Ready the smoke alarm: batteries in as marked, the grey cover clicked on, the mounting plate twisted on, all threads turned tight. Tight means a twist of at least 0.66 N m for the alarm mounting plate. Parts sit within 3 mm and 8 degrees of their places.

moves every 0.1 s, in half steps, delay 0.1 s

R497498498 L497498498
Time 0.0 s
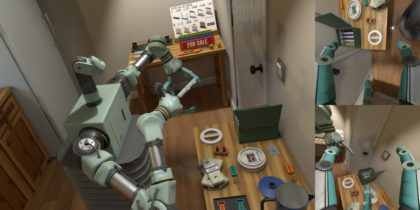C536 R493662481557507582580519443142t500418647i571541647m429541647e458701378 L494698552541590485416530455142t500582647i571459647m429459647e460676623

B501502504
B503506513
B507512527
B510518541
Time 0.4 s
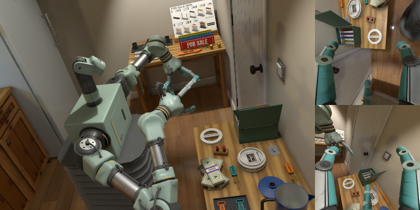C536 R493662484555507583581519445142t500418647i571541647m429541647e461701380 L493698555541590486417531453142t500582647i571459647m429459647e459676625

B513523553
B514528563
B516532571
R493496503 B517535577
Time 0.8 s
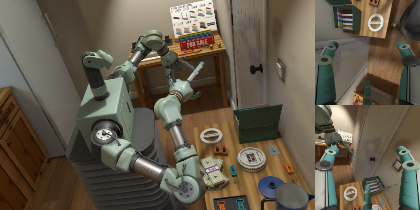C536 R501663510541507591589520458142t500418647i571541647m429541647e482701399 L490699579543590493426530440142t500582647i571459647m429459647e446676641

B518535580
B518535580
B517534578
B516533573
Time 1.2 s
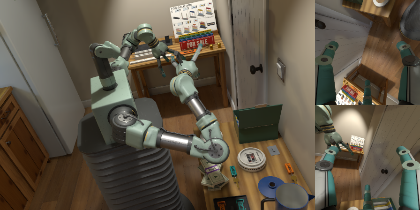C536 R503662552517507598596519482142t500418647i571541647m429541647e516701444 L475699617543590503443530424142t500582647i571459647m429459647e414676667

B515529566
B513525556
B510519544
B507514531
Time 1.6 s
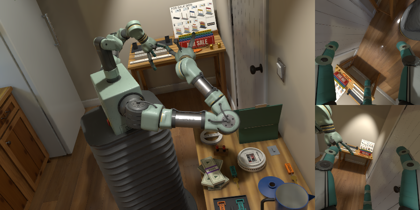C536 R499662578502507600598519497142t500418647i571541647m429541647e527701469 L461699637542590510455530416142t500582647i571459647m429459647e396676676

B504507517
hold
hold
L500496496
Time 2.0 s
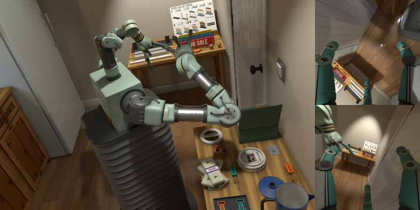C536 R497662584497507600598519501142t500418647i571541647m429541647e531701480 L457699642542590512459530414142t500582647i571459647m429459647e388676679

hold
hold
hold
hold
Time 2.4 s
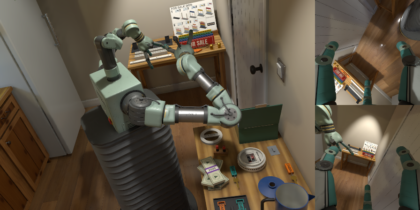C536 R498662584497507600598519501142t500418647i571541647m429541647e531701480 L457699642542590512459530414142t500582647i571459647m429459647e388676679

hold
hold
R503516480487500499500t500504500i497498500m503498500
R508538465471502501500t500512500i490494500m510494500
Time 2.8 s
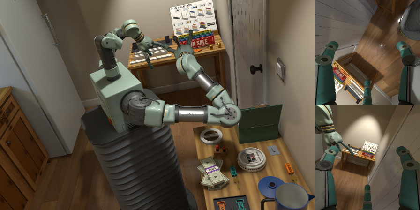C536 R498662584497507600598519501142t500418647i571541647m429541647e531701480 L457699642542590512459530414142t500582647i571459647m429459647e388676679

R516566444451502500500i490494500m510494500
R520586426436504500500t500510499i491495499m509495499
R525598414426504501500t500506500i491495500m509495500
R525604410422506501500t500505500i490495500m510495500
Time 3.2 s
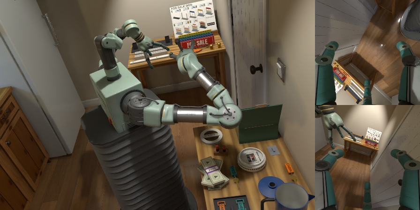C536 R501676574499537593598519493117t500433647i557533647m443533647e530692468 L457698642542590512459530414142t500582647i571459647m429459647e388676679

R525606410419506502500t500505500i490494500m510494500
R525608410418506499500t500506500i490494500m510494500
R526610413418506499500t500508500i490494500m510494500
R526612413417508498500t500508500i490494500m510494500
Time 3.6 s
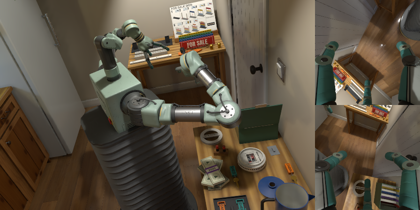C536 R504692561501568573598515484096t500439647i546527647m454527647e529684462 L457698642542590512459530414142t500582647i571459647m429459647e388676679

R525612414417508498500t500509500i490494500m510494500
R525612414418510496500t500509500i490494500m510494500
R526614417419510494500t500509500i489494500m511494500
R526616417419510494500t500511500i489494500m511494500
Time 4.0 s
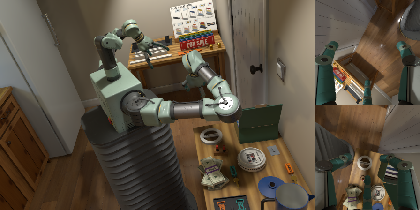C536 R509711547504593536597505475070t500450647i535520647m465520647e528677462 L457699642542590512459530414142t500582647i571459647m429459647e388676679

R525616419419510494500t500512500i489494500m511494500
R525618419420510493500t500512500i490494500m510494500
R525618419420510493500t500512500i495497500m505497500
R525620419419508490500t500513500i496497500m504497500
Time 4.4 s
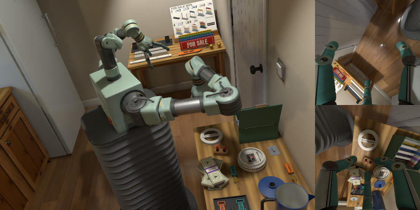C536 R513730534507600493595491471042t500465647i522513647m478513647e530674470 L457699642542590512459530414142t500582647i571459647m429459647e388676679

R525618419421508491500t500507500i498499499m502499499
R524614423425508489500t500511495i483490492m517490492
R521598433435506490500t500504500i499500500m501499500
R515578446449504492500t500510497i489494495m511494495e504540569
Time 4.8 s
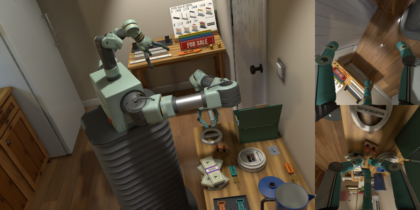C536 R517748520510587453593475474018t500478645i513507644m487507644e533676483 L457699642542590512459530414142t500582647i571459647m429459647e388676679

R508548465468502494500t500520491i480488486m520488486
Rt500498501i506503502m494504502
R501506491
Rt500489505
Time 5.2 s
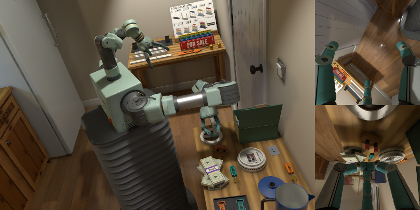C536 R518756515511577437592468478016t500482645i513507644m487507644e533681492 L457699642542590512459530414142t500582647i571459647m429459647e388676679

hold
Rm498501501
hold
hold
R498498496
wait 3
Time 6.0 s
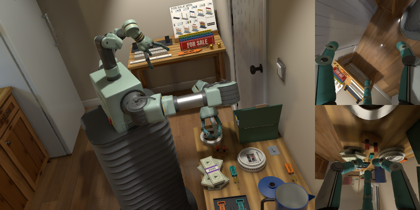C536 R518756514512577437592468478028t500478646i519510646m481511646e533681491 L457699642542590512459530414142t500582647i571459647m429459647e388676679

R498516499494500499500
R497534501488500497500
R496554502480500497500
R496564502479500496500
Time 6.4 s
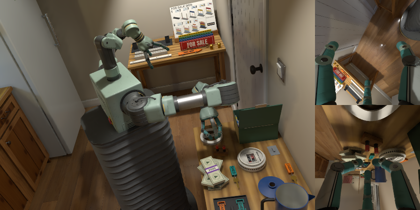C536 R518759514512574434592467479028t500478646i519510646m481511646e533682493 L457698642542590512459530414142t500582647i571459647m429459647e388676679

R498562496482500496500
R498554487488500497500
R500542481
R502532478
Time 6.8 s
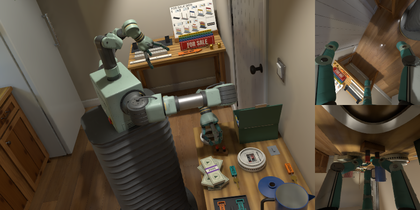C536 R518768514513567427591463482028t500478646i519510646m481511646e532689502 L457699642542590512459530414142t500582647i571459647m429459647e388676679

R502522482
hold
R499504494500500500500
hold
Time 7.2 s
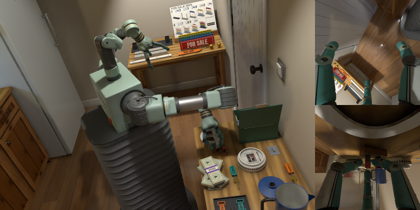C536 R519772512513567427591463482028t500478646i519510646m481511646e532693501 L457698642542590512459530414142t500582647i571459647m429459647e388676679

hold
hold
R501498498t500504500i497499500m503498500
Rt500505500m504498500
Rt500505500i496498500m504498500
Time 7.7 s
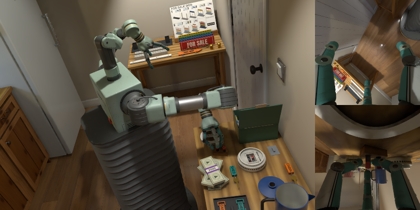C536 R518772512513567427591463482027t500479646i519510646m482511647e532693501 L457699642542590512459530414142t500582647i571459647m429459647e388676679

R501496498t500505500i496498500m504498500
Rm504498500
Rt500501499m502499499
Rt500506497i493496496m508495496
